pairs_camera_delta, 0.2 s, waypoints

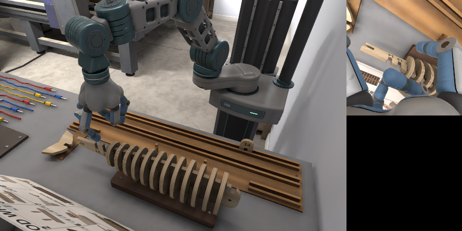R -183 33 639, -1 76 65, 80 40 -45, 84, tips 0 -126 136, 43 0 158, 0 -23 98, -44 0 158. Base. Camera 578, 3 -78 -63

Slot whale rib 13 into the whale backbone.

position x=-20 y=-26 z=+51 rotation rx=-0.4 ry=+12.1 rz=+10.5 grip=-1 thumb thumb_x=+0 thumb_y=+0 thumb_z=+0 index index_x=-1 index_y=+0 index_z=+0 middle middle_x=+0 middle_y=+0 middle_z=+1 ring ring_x=+0 ring_y=+0 ring_z=+0 | base forward=+0 left=+0 turn_left=+0.0
